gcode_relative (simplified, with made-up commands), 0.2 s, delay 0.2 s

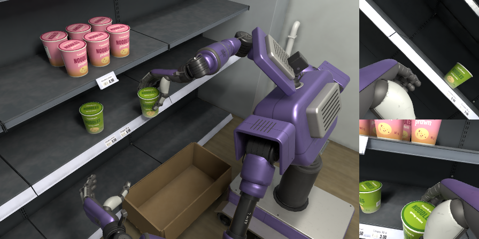R 786 386 838, 24 45 -86, 97 -20 16, 100, tips 26 21 218, 37 149 219, 7 145 219, -22 143 213, -48 156 191. L 658 793 635, 50 -86 -12, -86 -50 -1, 140, tips 26 1 217, 37 -165 220, 7 -165 219, -22 -166 213, -48 -165 188. Camera -129 1288 1735, 48 -61 -63, -78 -63 3

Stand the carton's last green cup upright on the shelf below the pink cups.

T1 G91 G1 X38.2 Y0.6 Z-6.2 A0.3 B-0.3 C-0.1 S85.4
